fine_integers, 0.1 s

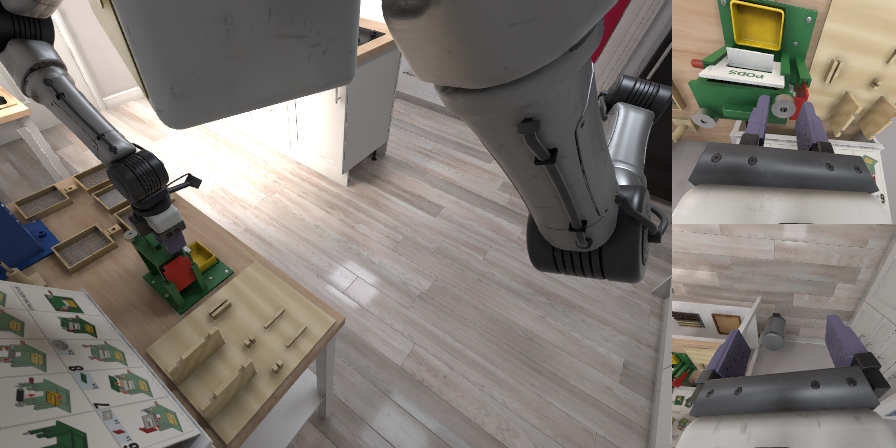R 575 -235 314, 3 7 -100, 52 -85 -5, 94. L -127 191 172, -1 -1 -100, 26 -97 1, 35. Base. Camera -111 -393 721, 41 56 -72, 82 -57 3
57505,-23478,31364,-29659,-8337,-691,9400,-12711,19110,17213,31074,4145,-117,3516,0,0,0

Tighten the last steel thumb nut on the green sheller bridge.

57533,-23489,31372,-29667,-8338,-692,9400,-12750,19109,17077,29014,12058,-51,3515,1,-2,0
